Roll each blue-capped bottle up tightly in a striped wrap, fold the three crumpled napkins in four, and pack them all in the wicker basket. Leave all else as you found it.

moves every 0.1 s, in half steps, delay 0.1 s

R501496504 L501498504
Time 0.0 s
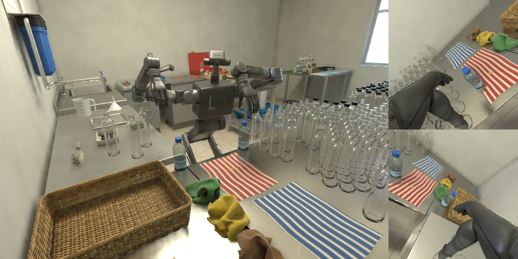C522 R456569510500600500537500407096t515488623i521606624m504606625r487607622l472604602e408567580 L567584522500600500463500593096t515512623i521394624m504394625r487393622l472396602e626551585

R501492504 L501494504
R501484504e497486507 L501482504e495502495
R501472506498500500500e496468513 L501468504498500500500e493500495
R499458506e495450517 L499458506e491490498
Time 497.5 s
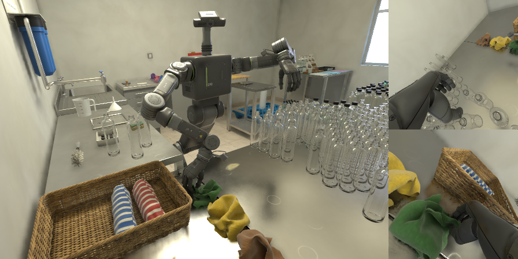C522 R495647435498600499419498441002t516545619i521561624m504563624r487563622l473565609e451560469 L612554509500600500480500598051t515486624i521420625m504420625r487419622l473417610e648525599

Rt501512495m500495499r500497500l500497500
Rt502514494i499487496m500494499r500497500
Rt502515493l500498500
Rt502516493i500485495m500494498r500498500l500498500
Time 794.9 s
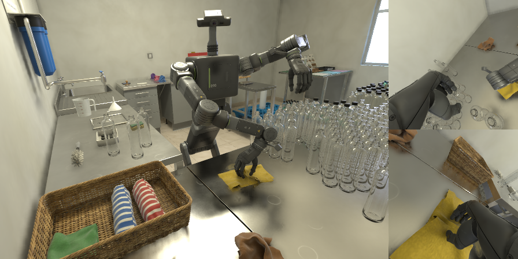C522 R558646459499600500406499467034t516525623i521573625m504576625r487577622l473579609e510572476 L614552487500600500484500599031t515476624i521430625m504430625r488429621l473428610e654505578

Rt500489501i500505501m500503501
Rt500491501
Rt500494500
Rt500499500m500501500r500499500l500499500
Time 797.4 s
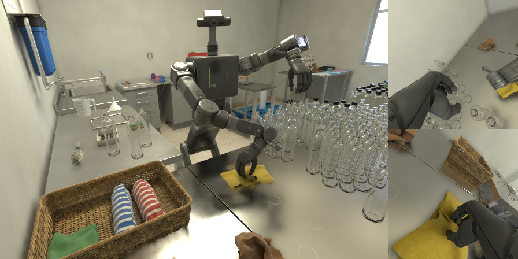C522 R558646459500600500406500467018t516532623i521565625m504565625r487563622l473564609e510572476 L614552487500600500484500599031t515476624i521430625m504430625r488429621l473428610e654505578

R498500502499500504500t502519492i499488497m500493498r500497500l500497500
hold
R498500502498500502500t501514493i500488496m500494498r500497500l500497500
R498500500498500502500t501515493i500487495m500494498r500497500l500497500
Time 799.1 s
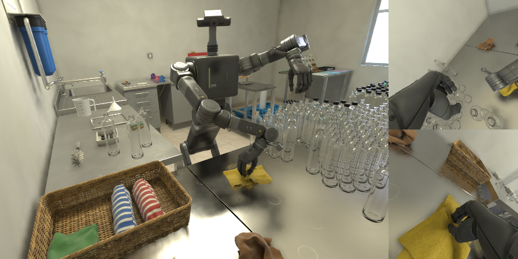C522 R558646459496600498406496467000t518545621i522560625m505558625r488554622l473555609e512572477 L614552487500600500484500599031t515476624i521430625m504430625r488429621l473428610e654505578

R496480499503498493500r500498500
R495468495502498491500i499482493
R494460493502498491500
R496454491503496493500
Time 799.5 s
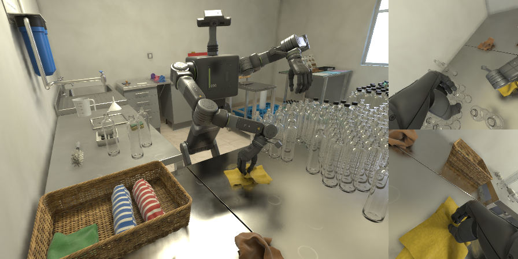C522 R558642458500600500406500466000t517545621i521560626m504557625r488553622l473554609e509570475 L614552487500600500484500599031t515476624i521430625m504430625r488429621l473428610e654505578

R496452491503494495500e486474480
R496450489502494498500t501521490e486468480
R494452489502494498500
R491454487502494498500m500491496
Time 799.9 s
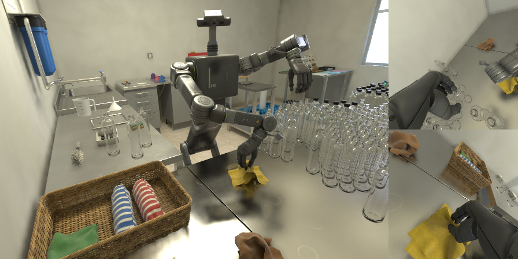C522 R557633456503600501407503462000t517545621i521560626m504557625r488553622l473554609e505565471 L614552487500600500484500599031t515476624i521430625m504430625r488429621l473428610e654505578

R491454486502492498500l500499500
R491452484502492498500i499481493
R491454484502490498500r500499499e482466483
R488456482500490498500t501521489e484454481
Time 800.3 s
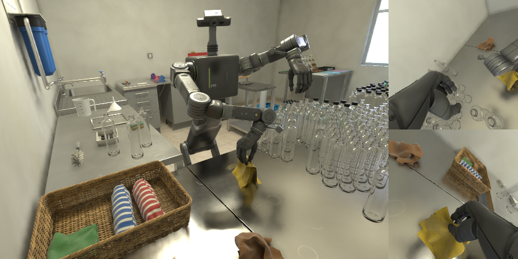C522 R556624453505600503410505458000t518545622i521560626m503557625r488553622l473554609e501561467 L614552487500600500484500599031t515476624i521430625m504430625r488429621l473428610e654505578

R488456482500490498500t501522489m501491496r500498500e486446480
R488456480502490498500e486444482
R488458480502488500500e489446486
R488462480500488500500i498481492m501491496e487446488
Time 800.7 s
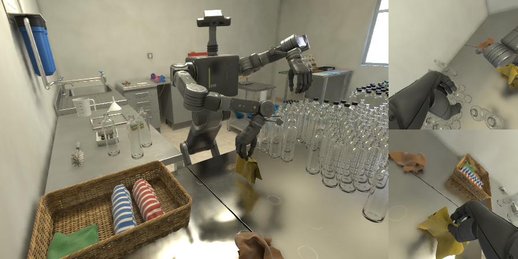C522 R554615449506600503413507451000t518545622i522560626m503557625r488552622l473553609e498551463 L614552487500600500484500599031t515476624i521430625m504430625r488429621l473428610e654505578

R489468484500490500500e490456492
R491476487500494500500l500499500e493472495
R493484493500496500500m501491496
R495492497
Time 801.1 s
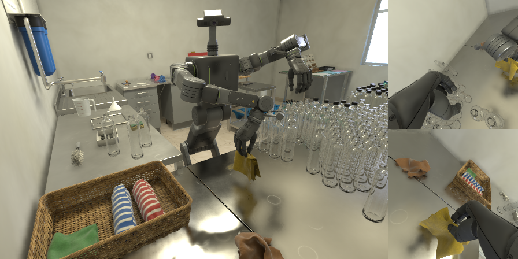C522 R553610446505600504416507446000t517545622i520560626m504556625r488551622l473553609e496542462 L614552487500600500484500599031t515476624i521430625m504430625r488429621l473428610e654505578

hold
hold
hold
hold
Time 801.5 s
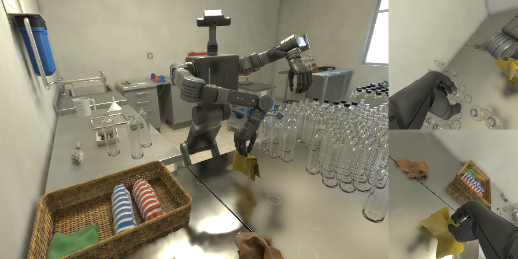C522 R553609446505600504417506445000t517545622i520560626m504556626r488551622l473553609e496541461 L614552487500600500484500599031t515476624i521430625m504430625r488429621l473428610e654505578

hold
hold
hold
hold
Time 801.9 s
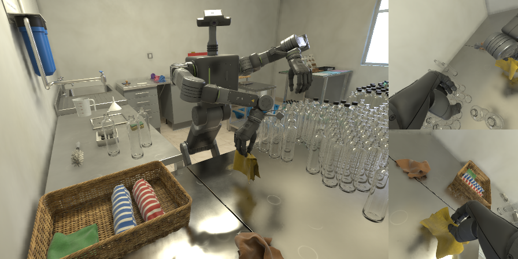C522 R553609446505600504417506445000t517545622i520560626m504556626r488551622l473553609e496541462 L614552487500600500484500599031t515476624i521430625m504430625r488429621l473428610e654505578

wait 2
B502500505
B509499519
B517498538
B523497550
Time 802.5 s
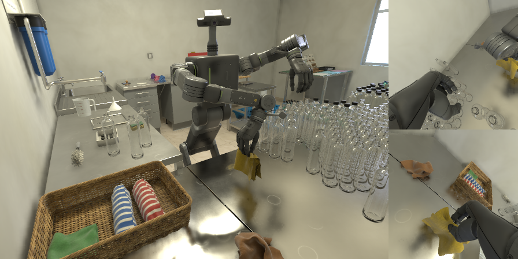C522 R557609445505600503419506442000t517545622i520560626m504556626r488551622l473553609e498541460 L618551489500600500480500598031t515476624i521430625m504430625r488429621l473428610e654505579

B523497550
B519498539
B510499521
hold
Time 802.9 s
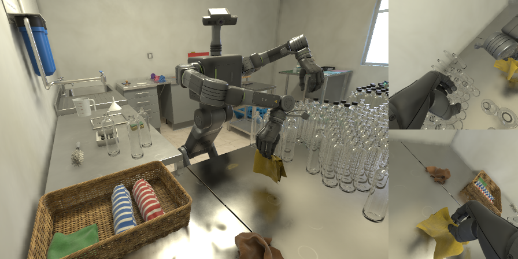C522 R577610440504600505427507432000t517545622i520560626m504556626r488551622l473553609e516541448 L631552491500600501468499595031t515476624i521430625m504430625r488429621l473428610e655505588

R491492508500500498500
hold
hold
hold
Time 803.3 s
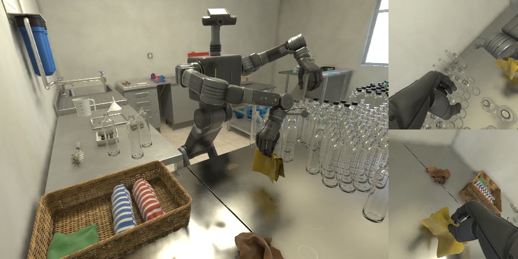C522 R576609442505600504427507432000t517545622i520560626m504556626r488551622l473553609e517541447 L630551494500600500467500595031t515476624i521430625m504430625r488429621l473428610e654505589

R501502496
hold
hold
hold
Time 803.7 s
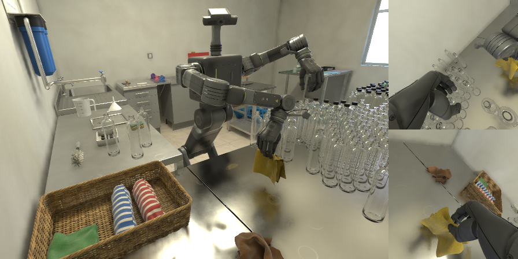C522 R577610441505600505427507432000t517545622i520560626m504556626r488551622l473553609e517541448 L631552492500600500467500595031t515476624i521430625m504430625r488429621l473428610e655505589

L496496501
hold
hold
R491496498500498500500
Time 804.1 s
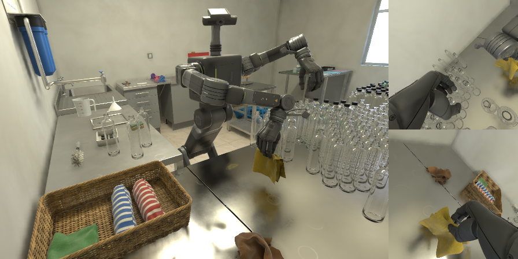C522 R576609441505600505427507432000t517545622i520560626m504556626r488551622l473553609e517541447 L631552493500600500467500595031t515476624i521430625m504430625r488429621l473428610e655505589

R482488491500496500500
R466480484498494500500
R454472477498490500500
R443470471498488500500 L496498501
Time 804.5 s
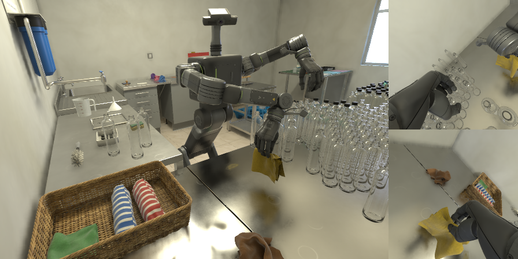C522 R572607439505600504429506430000t517545622i520560626m504556626r488551622l473553609e514540446 L631552493500600500467500595031t515476624i521430625m504430625r488429621l473428610e654505589

R436466466496488503500
R432464467496488503500e434470485
R432464467496488503500e430466488
R430466467496490503500
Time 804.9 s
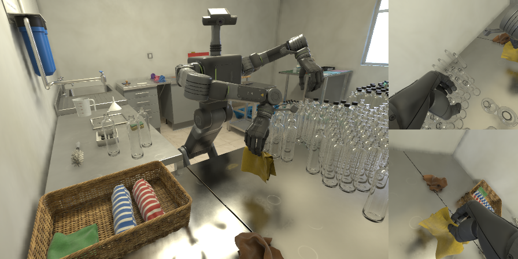C522 R560600432503600502435504424000t518545622i520560626m504556626r488551622l473553609e501535442 L631552493500600500467500595031t515476624i521430625m504430625r488429621l473428610e655505589

R428470468497492505500
R426470468495494505500
R426474468495494505500
R425476470495496505500
